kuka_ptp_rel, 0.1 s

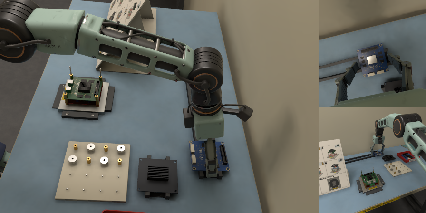R joints 4 59 -2 43 4 66 -8, 765 -49 30, 22 1 -97, 4 -100 0, 104. Torso joints 225. Base. Camera 585 -499 675, 6 68 -73, 100 1 9

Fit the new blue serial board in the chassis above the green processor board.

; hold
